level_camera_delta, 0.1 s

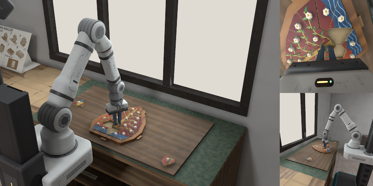R -122 1059 1559, 0 100 0, -89 0 -45, 13. Base. Camera 1849, 0 49 87, 100 0 0

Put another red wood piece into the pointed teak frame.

R501500501500500500513 B500500500
